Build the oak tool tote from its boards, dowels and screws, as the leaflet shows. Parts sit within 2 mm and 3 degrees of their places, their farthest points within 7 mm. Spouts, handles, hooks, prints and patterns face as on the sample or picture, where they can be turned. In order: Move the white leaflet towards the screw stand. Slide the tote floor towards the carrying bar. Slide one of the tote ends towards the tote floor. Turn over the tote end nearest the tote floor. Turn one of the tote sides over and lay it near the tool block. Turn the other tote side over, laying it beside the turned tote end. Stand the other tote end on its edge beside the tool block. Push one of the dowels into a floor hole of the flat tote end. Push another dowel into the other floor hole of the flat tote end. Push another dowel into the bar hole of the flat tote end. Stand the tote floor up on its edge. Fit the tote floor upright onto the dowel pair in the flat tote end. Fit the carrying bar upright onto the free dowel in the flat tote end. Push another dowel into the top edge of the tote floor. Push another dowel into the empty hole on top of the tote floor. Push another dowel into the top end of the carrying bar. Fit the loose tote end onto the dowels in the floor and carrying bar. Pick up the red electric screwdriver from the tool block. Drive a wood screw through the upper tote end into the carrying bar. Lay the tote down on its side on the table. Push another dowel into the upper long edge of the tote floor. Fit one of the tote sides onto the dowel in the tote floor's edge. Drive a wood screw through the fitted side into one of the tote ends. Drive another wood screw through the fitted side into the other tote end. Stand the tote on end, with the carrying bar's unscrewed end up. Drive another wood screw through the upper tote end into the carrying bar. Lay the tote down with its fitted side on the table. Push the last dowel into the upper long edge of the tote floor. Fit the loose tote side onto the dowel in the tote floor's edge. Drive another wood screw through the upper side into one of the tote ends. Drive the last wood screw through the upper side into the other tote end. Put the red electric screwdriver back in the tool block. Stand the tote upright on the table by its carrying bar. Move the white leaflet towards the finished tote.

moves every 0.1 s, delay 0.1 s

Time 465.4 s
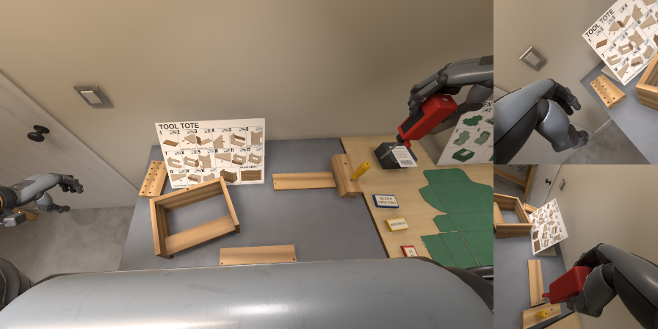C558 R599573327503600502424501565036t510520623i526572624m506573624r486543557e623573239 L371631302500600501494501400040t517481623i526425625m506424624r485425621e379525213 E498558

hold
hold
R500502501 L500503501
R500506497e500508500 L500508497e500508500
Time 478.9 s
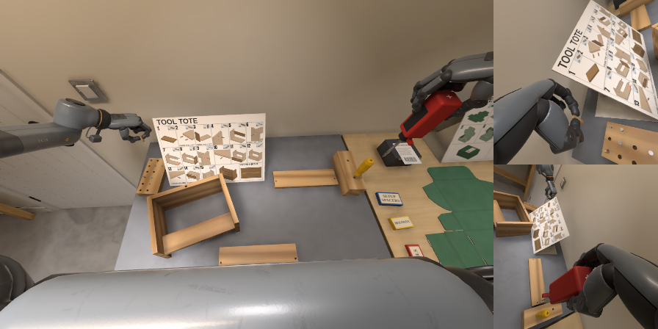C558 R599572327503600502424501565036t510520623i526572624m506573624r486543557e623572239 L397645369504600503425505434000t518465608i525446609m506455565r486457558e383553280 E498558

R499494499 L499495500e502492501
L500499500e501498501
hold
hold
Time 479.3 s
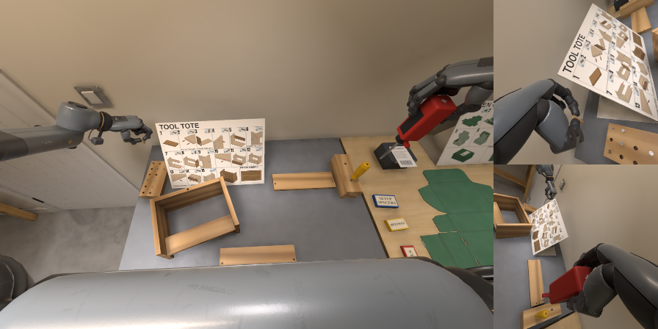C558 R599574327503600502424501565036t510520623i526572624m506573624r486543557e623573238 L397647369504600503425505434000t518465608i525446609m506455565r486457558e383554280 E498558

L508492492500498500500
L517484483500497500500
Rt508542485 L522479476500497500500i500505497
L524480473500496500500t501495498i500506496m500500499r500500499
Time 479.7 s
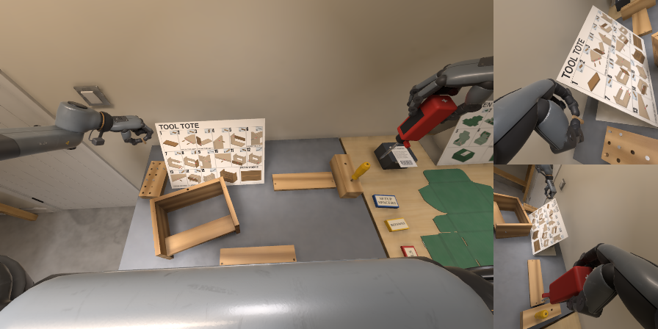C558 R599574327503600502424501565036t510520623i526572624m506573624r486543557e623573237 L400644365503600503427505432000t518465608i525446609m506455565r486457558e381549276 E498558

L526485472500496499500
R500498500 L528490472500496499500t501493497i499507495
L529495472500496499500i500508495
L528498471499495500500t502492496i499509494
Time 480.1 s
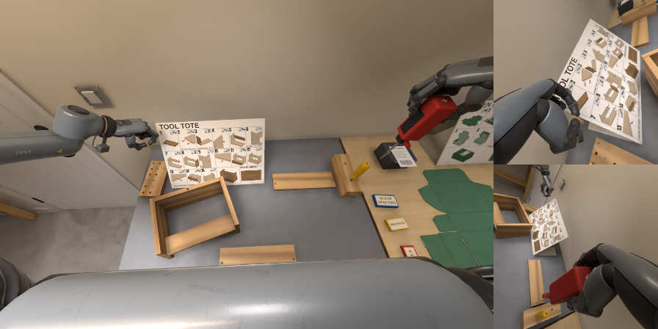C558 R599574327503600502424501565036t509520623i526572624m506573624r486543557e623573238 L411637354503600504431505428000t517464608i525446608m506455564r486457557e376540267 E498558

L528500471499495500500
L529503470500496499500
L529508470500496499500
L527513472499496500500
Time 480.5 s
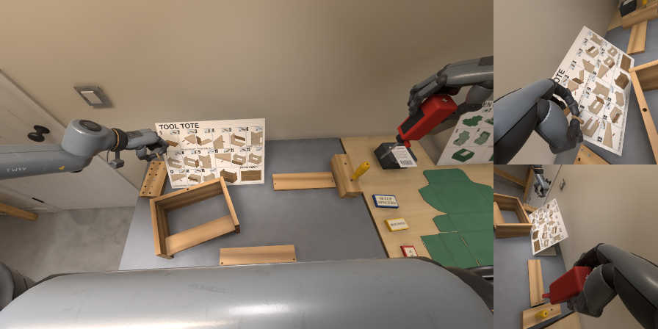C558 R599574327503600502424501565036t509520623i526572624m506573624r486543557e623573238 L424637341503600504436505423000t517464607i525446608m506455564r486457557e374536260 E498558

L524520475500497500500
L522526478500497500500
L519531480500497500500
L518531482500497500500t502495498i500506496
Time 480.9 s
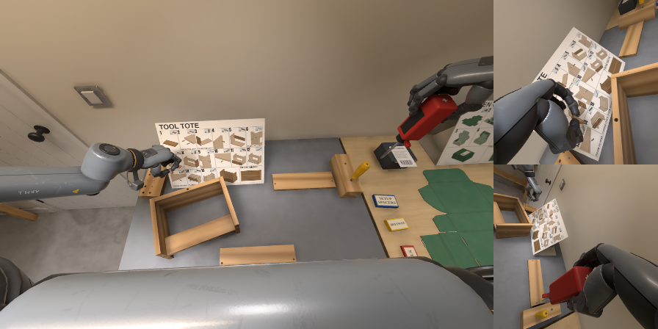C558 R599574327503600502424501565036t509520623i526572624m506573624r486543557e623573238 L434645330503600504441505420000t517464607i525446608m506455564r486457557e373540260 E498558

L515528484500498499500t502497499i500504498
L512522488500498499500
L506513493500499500500
L502504497
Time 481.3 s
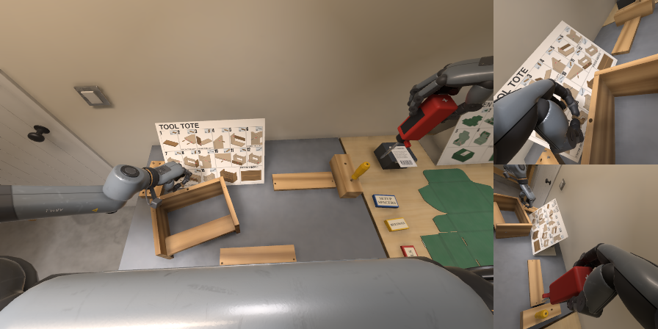C558 R599574327503600502424501565036t509520623i526572624m506573624r486543557e623573238 L441657324504600504444505417000t518464607i525446609m506455564r486457557e374551262 E498558

hold
hold
L502500501503500501500
L505500502505500501500
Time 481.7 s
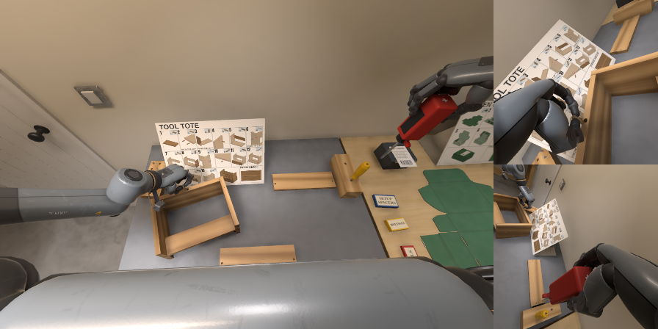C558 R599574327503600502424501565036t509520623i526572624m506573624r486543557e623573238 L442658323503600504444505417000t518465608i525446609m506455564r486457557e374552262 E498558

L505500501504500501500
hold
hold
hold
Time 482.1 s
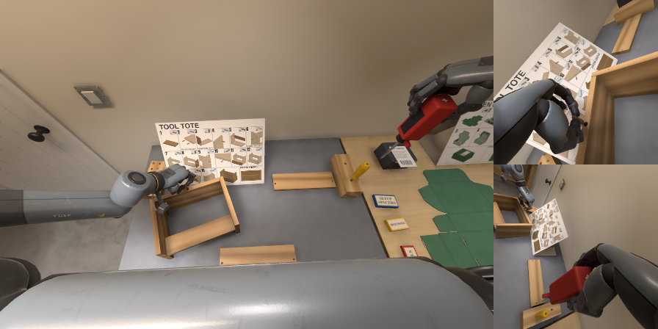C558 R599574327503600502424501565036t509520623i526572624m506573624r486543557e623573238 L443658324502600509444508418000t518465608i525446609m506455564r486457557e374554262 E498558

L500501498501500500500
L500502497502500500500
L500503497
L499504499
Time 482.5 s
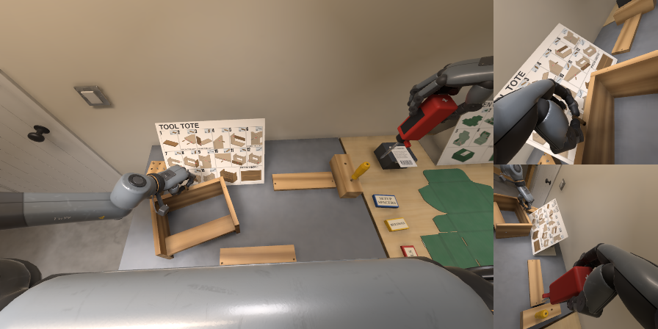C558 R599574327503600502424501565036t509520623i526572624m506573624r486543557e623573238 L444658323502599511444510418000t518465608i525446609m506455564r486457557e374554261 E498558

L499504501
L500503502
L501503502
L500503502
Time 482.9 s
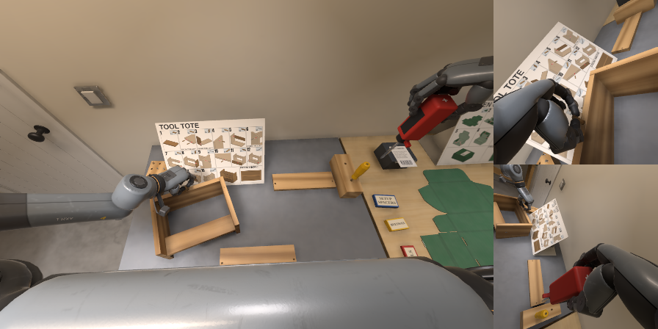C558 R599574327503600502424501565036t509520623i526572624m506573624r486543557e623573238 L443660324502599511444510418000t518465608i525446609m506455564r486457557e374556261 E498558

Rt510542485 L499503500
L499504499
hold
Lt501497499i500505497
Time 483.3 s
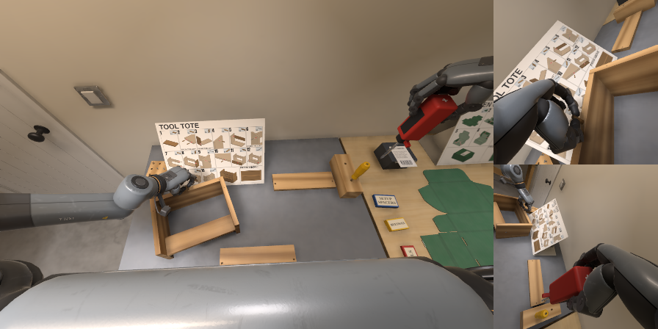C558 R599574327503600502424501565036t510520623i526572624m506573624r486543557e623573238 L443661324502599511444510418000t518464607i525446609m506455564r486457557e374557262 E498558

Lt501496498i500506496
Lt501495498
Lt501496499i500505497
Lt501499500i500502499
Lt500501500i500499500
Lt500502500i500499500
Lt500502500i500498500
Lt500503500i500498500
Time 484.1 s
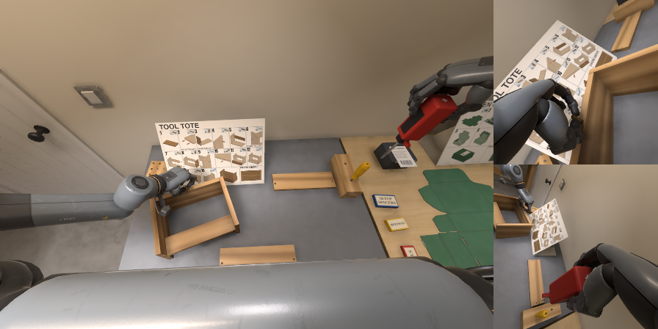C558 R599574327503600502424501565036t510520623i526572624m506573624r486543557e623573238 L443662324502599511444510418000t517466607i525444609m506455564r486457557e374557262 E498558

Lt500503500i500496500
Lt500501500i500497500
Li500497500m500501505r500502504
Lm500500506r500502506
Lm500500506r500502507
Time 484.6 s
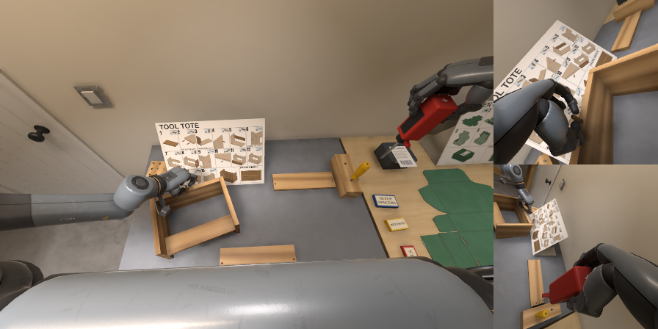C558 R599574327503600502424501565036t510520623i526572624m506573624r486543557e623573238 L443662324502599511444510418004t517468607i525440609m506455565r487458558e374557262 E498558

Lm500500506r500501506
Lr500500504
Lt500501500m500501503
L500500499
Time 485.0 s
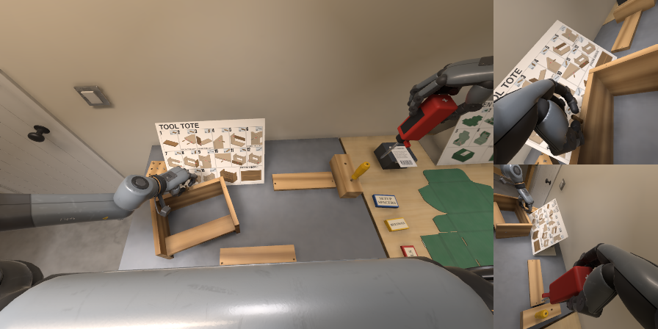C558 R599574327503600502424501565036t510520623i526572624m506573624r486543557e623573238 L443662324502599511444510418004t517468607i525439609m506456573r487460566e374557262 E498558

L500498499m500500501e500496502
L500490499e499489501
L499482499499500501500
L496485497497500501500
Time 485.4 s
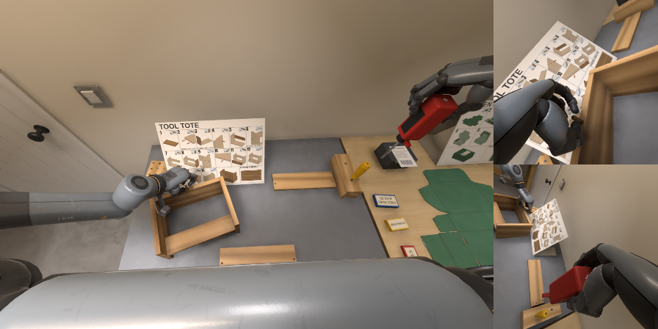C558 R599573327503600502424501565036t510520623i526572624m506573624r486543557e623573238 L444660324502599511444510418005t517469607i525439609m506456575r487460566e374555262 E498558

L493493495495500501500
L492498494493500501500
L493500495493500501500
L495503497
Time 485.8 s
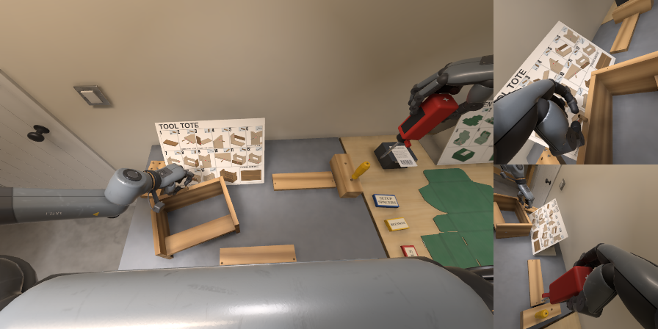C558 R599573327503600502424501565036t510520623i526572624m506573624r486543557e623573238 L441655322500600504444503417005t517469607i525439609m506456575r487460566e374548262 E498558

L498506499
L500508499
L500508499
hold
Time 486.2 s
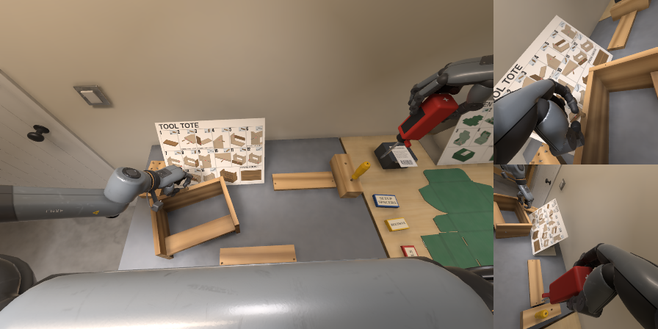C558 R599573327503600502424501565036t510520623i526572624m506573624r486543557e623573238 L440658321500600500444500417005t517469607i525439609m506456575r487460566e374549263 E498558

Li500499501
L499503499499500500500
hold
Li500498502
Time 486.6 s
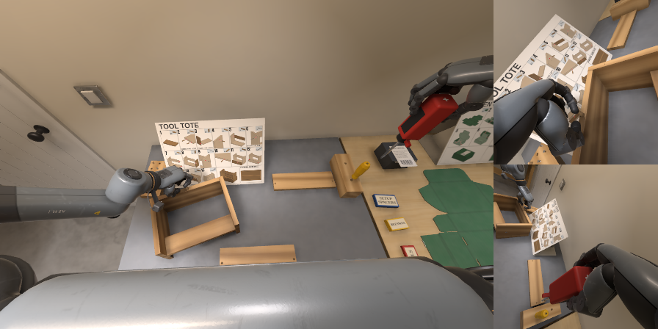C558 R599573327503600502424501565036t510520623i526572624m506573624r486543557e623573238 L440658321500600500444500417005t517469607i525440608m506456575r487460566e374549263 E498558

hold
L499506499
L500511499i500498503
L500514499i500497503
L499516499
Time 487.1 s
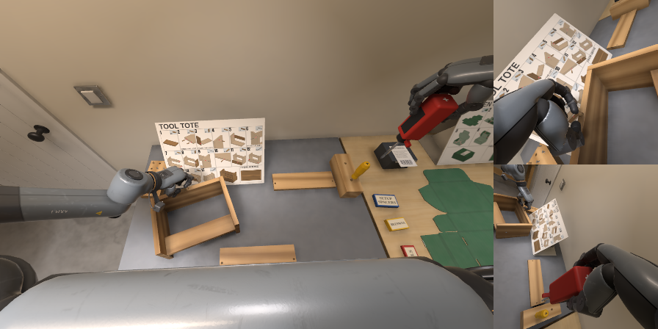C558 R599573327503600502424501565036t510520623i526572624m506573624r486543557e623573239 L440660322500600501444501417004t517469607i525441607m506456575r487460566e374551264 E498558

L499518498
L498519498i500494506
L498521497i501492508
L498522497i501490509
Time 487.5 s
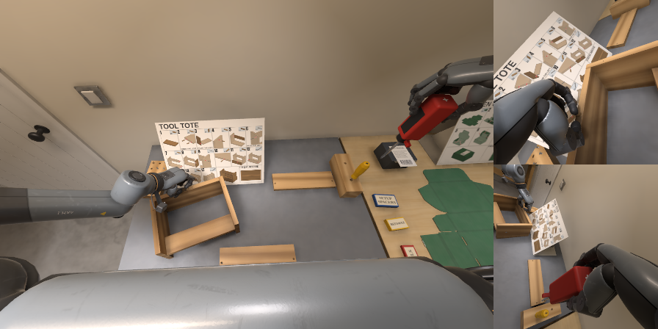C558 R599574327503600502424501565036t510520623i526572624m506573624r486543557e622573239 L441663323501600501444502417003t517469607i525444604m506456575r487460566e374554265 E498558

L497520496i501488510
Li501486511
Li501484513
Li501483513
L496516495i501482513
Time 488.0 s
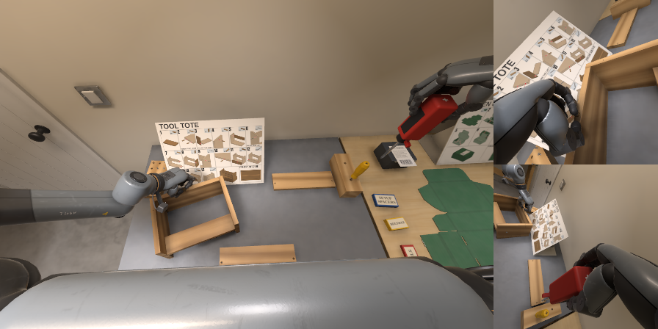C558 R599574328503600502424501565036t510520623i526572624m506573624r486543557e622573239 L441664324501600502444502417002t517469607i525445603m506456575r487460566e374556265 E498558

L496509495i501481513
L496501495i501481513
L498493497i501482510
L499486499
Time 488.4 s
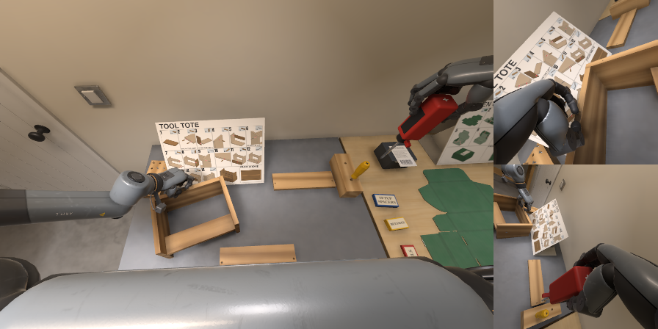C558 R599573327503600502424501565036t510520623i526572624m506573624r486543557e623573239 L440662322501600501444501417005t517469607i525439609m506456575r487460566e374554264 E498558

Re500499500 L500482501e500480501
L501480500i499508496e501480501
L500487499i499513494
Li499511494
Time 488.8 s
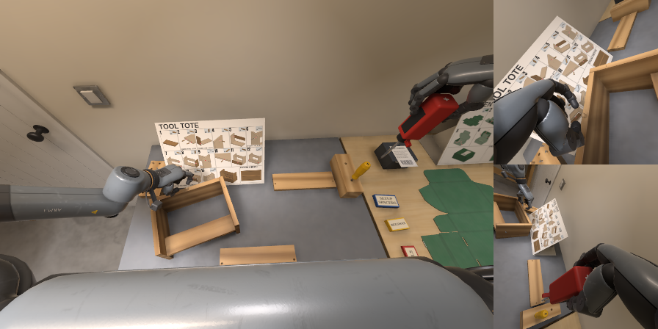C558 R599573327503600502424501565036t510520623i526572624m506573624r486543557e623572238 L440655321500600500444500417011t517469607i526427615m506456575r487460566e374546262 E498558

L499500499
Lt500499500i500502499
hold
hold
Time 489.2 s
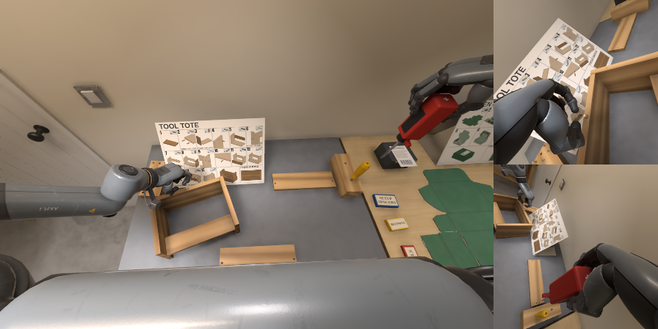C558 R599573327503600502424501565036t510520623i526572624m506573624r486543557e623573238 L440654321500600500444500417005t517469607i525438609m506456575r487460566e374545263 E498558

Rt508542485 B496500500
B484500500
L500499498 B469500500
B455500500
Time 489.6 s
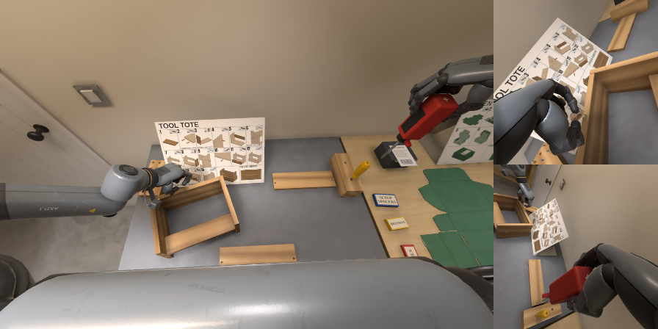C558 R599574327503600502424501565036t509520623i526572624m506573624r486543557e623572236 L440654320500600499444499417004t517468607i525439609m506456575r487460566e374545261 E498558

B447500500
B444500500
B448500500
B458500500
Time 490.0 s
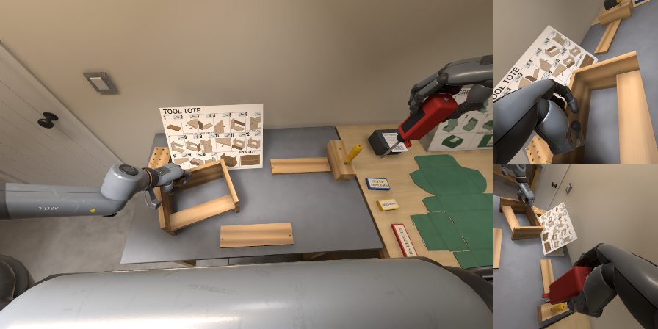C558 R599573327503600502424501565036t509520622i526572624m506573624r486543557e623573239 L440654321500600500444500417004t517468607i525439609m506456575r487460566e374545264 E498558

B472500500
hold
hold
hold
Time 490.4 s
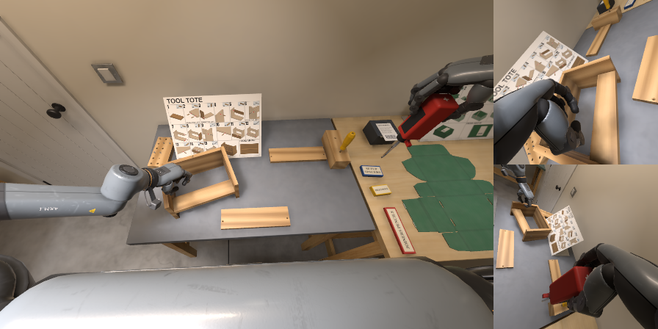C558 R599573328503600503424500565036t509520622i526572624m506573624r486543557e623573240 L440654322500600500444500417004t517468607i525439609m506456575r487460566e374545265 E498558

hold
hold
hold
hold
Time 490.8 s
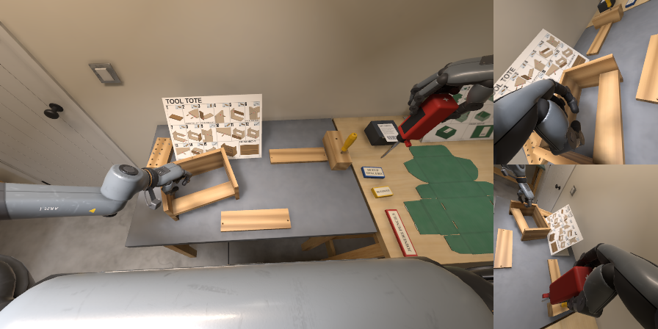C558 R599574327503600502424501565036t509520622i526572624m506573624r486543557e623572237 L440654320500600500444499417004t517468607i525439609m506456575r487460566e374545262 E498558

hold
hold
hold
hold
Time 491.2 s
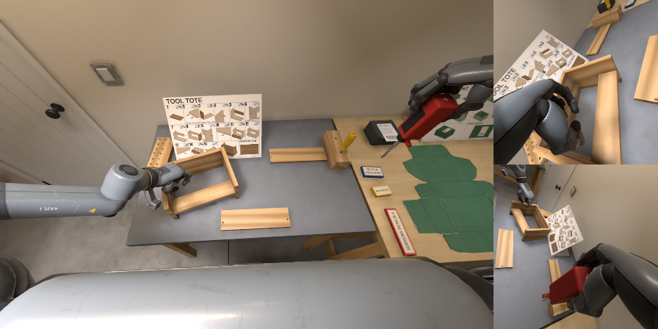C558 R599573327503600502424501565036t509520622i526572624m506573624r486543557e623573238 L440654321500600500444500417004t517468607i525439609m506456575r487460566e374545263 E498558

Lt500504504i500495505m500500504r500500501
Lt499515513i501482514m500498520r500501514
Lt499528516i503466515m500478541r500487541
Lt500538510i503466508m500445543r497456551
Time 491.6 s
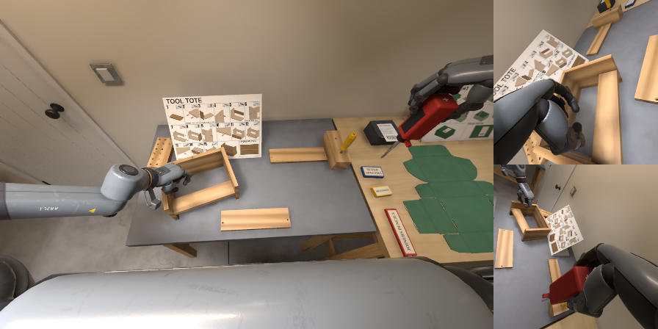C558 R599573327503600502424501565036t509520622i526572624m506573624r486543557e623573238 L440654321500600500444500417013t517473613i526431617m506457582r487461571e374545263 E498558

Li502476499m500447526r495440537
Lt501515498m500461507r496453513
Lt500506498m500483499r498475500
Lt500503499r499488498
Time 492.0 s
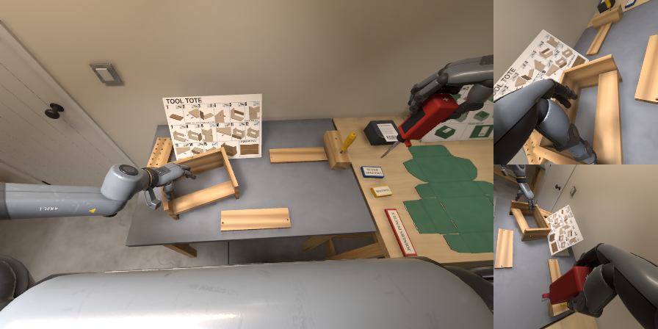C558 R599573327503600502424501565036t509520622i526572624m506573624r486543557e623573238 L440654321500600500444500417096t517510623i529395624m506401625r483405623e374545262 E498558

Lm500497500
L506500498500498500500t501500500m500500501r500498499
Rt510542485 L518501496500495500500t500499500m500501500
L532501493500492500500
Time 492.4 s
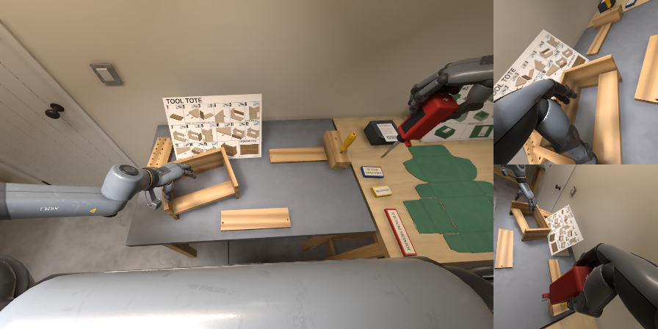C558 R599573327503600502424501565036t509520622i526572624m506573624r486543557e623573238 L441654321500600500445500417096t517513622i529394623m506393625r482394621e374545263 E498558

L543501490500489500500
L549500487500487500500e515520531
L551500485501486500500e521526535
L551500486501486500500e526532535
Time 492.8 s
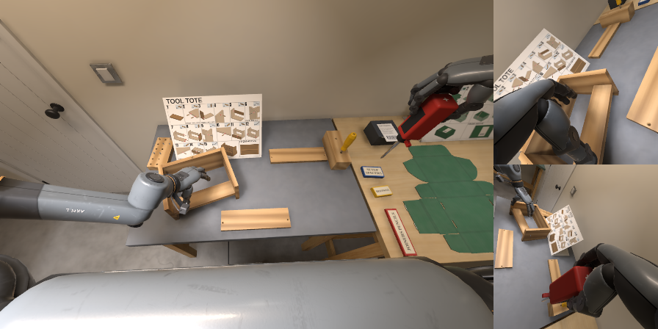C558 R599573327503600502424501565036t510520623i526572624m506573624r486543557e623573238 L458654316500600499458499409096t517512622i529394623m506394624r482394621e379552273 E498558

L550500486501487500500e530535533
L550500485500487500500e537537532
L550499486500487500500e543538529
L550500486501487500500e548540524
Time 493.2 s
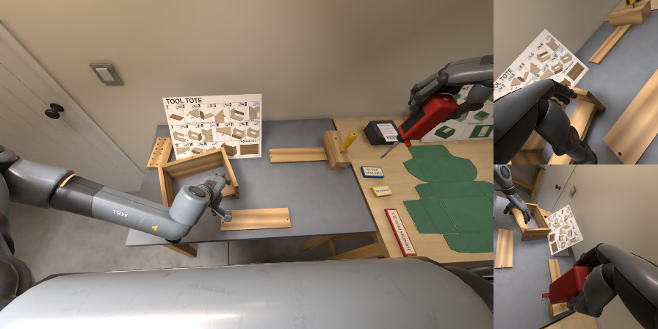C558 R599573327503600502424501565036t510520623i526572624m506573624r486543557e623573238 L479654310500600499477499403096t517512622i529394623m506394624r482394621e392566287 E498558

L550502486501487500500e552540518
L546511486500488500500e551539510
L538524489500490500500e546537502
L526537492501493500500e536532495
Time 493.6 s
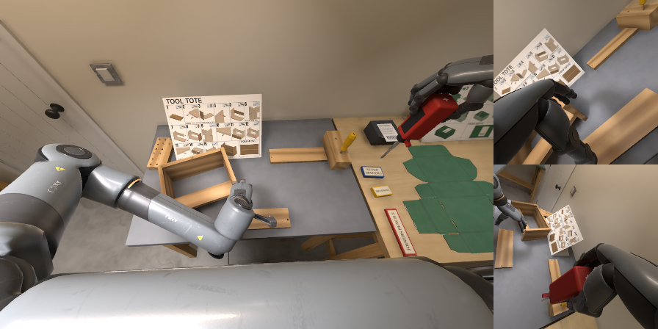C558 R599573327503600502424501565036t510520623i526572624m506573624r486543557e623573238 L500656304500600499496499400096t517512622i529394623m506394624r482394621e413583295 E498558

L513544495501496500500e524525491
L504543498e514518491
L500535499e508513492
L500523499e505508495
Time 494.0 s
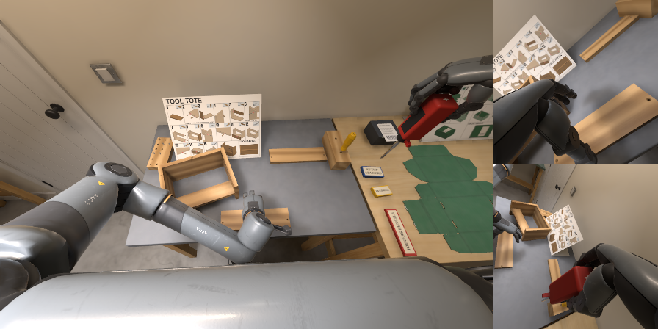C558 R599573327503600502424501565036t510520623i526572624m506573624r486543557e623573238 L507674302499600500504500400096t517512622i529394623m506394624r482394621e424595292 E498558

L500510499
hold
hold
hold
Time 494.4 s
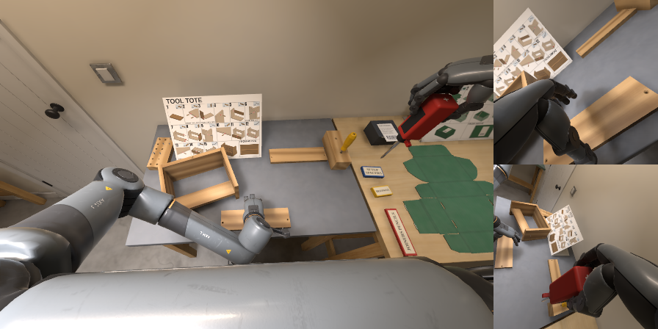C558 R599573327503600502424501565036t510520623i526572624m506573624r486543557e623573238 L508680302500600500504500400096t517512622i529394623m506394624r482394621e426597291 E498558

hold
hold
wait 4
L500511500500500499500
L501522500
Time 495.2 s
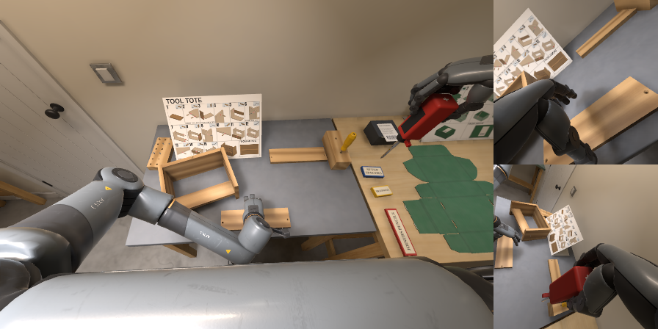C558 R599573327503600502424501565036t510520623i526572624m506573624r486543557e623573238 L508680302500600500504500400096t517512622i529394623m506394624r482394621e426597291 E498558

L501524499
L500518499e506506496
L500515499e505504497
L500513500e505504497
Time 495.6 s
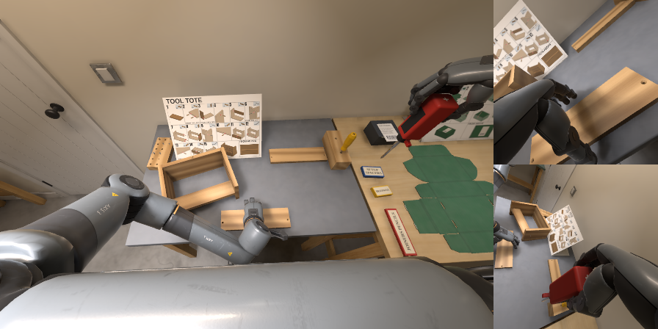C558 R599573327503600502424501565036t510520623i526572624m506573624r486543557e623573238 L508689302500600500504500400096t517512622i529394623m506394624r482394621e428600288 E498558

L499509500e502503498
Le500501499
hold
hold
hold
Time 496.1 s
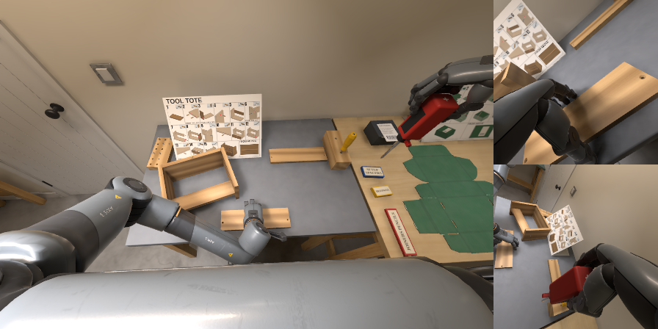C558 R599573327503600502424501565036t510520623i526572624m506573624r486543557e623573238 L508692302501600500504500400096t517512622i529394623m506394624r482394621e430601287 E498558

hold
Lt500488501i499510501m500506500r501506500
Lt500483501i498516501m500512500r501512500
Lt500483501i499515501m500513500r501512500
Lt500493500i500501500m500512500r501512500
Lt500492501i500505501m500501500r500501500
